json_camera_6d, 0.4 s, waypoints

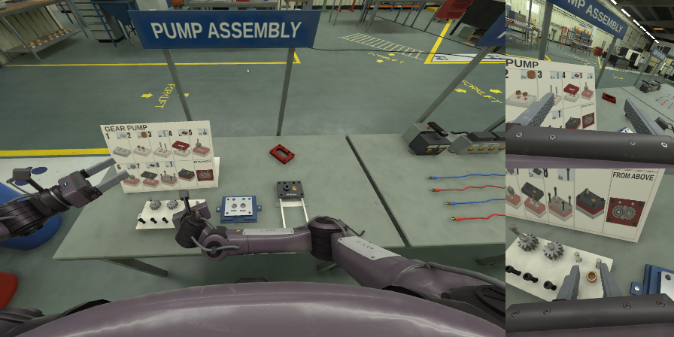R -230 146 645, -32 -10 94, 90 -33 28, 31. L -405 -1 501, 63 -56 54, 77 32 -55, 110. Base. Camera 674, 0 -62 -78
{"right": {"position": [-0.230, 0.146, 0.645], "rotation": [-0.286, -0.938, -0.198, 0.902, -0.333, 0.276], "gripper": 0.031}, "left": {"position": [-0.405, -0.001, 0.501], "rotation": [-0.139, -0.761, -0.634, 0.768, 0.321, -0.554], "gripper": 0.110}, "base": [0.000, 0.000, 0.000]}

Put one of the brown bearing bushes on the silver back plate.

{"right": {"position": [-0.231, 0.159, 0.666], "rotation": [-0.264, -0.946, -0.189, 0.919, -0.306, 0.248], "gripper": 0.031}, "left": {"position": [-0.405, -0.001, 0.500], "rotation": [-0.138, -0.760, -0.635, 0.768, 0.322, -0.553], "gripper": 0.110}, "base": [-0.001, 0.000, 0.001]}
